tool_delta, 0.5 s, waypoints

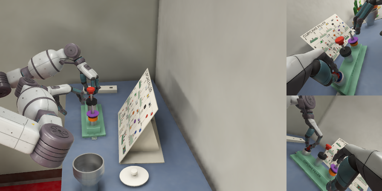R -325 758 1358, 40 89 21, 79 -46 42, 79, tips 21 8 153, 33 108 155, 9 108 155. L -275 800 1592, 4 100 -7, -89 6 46, 1, tips 21 -48 153, 34 -71 155, 9 -67 154. Base. Camera 914, 1 45 89, 100 -3 0

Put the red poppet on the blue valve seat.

R500500500500500500501t500500500i500500500m500500500 L500500516500500500499t501494498i499504498m500502499 B500500500
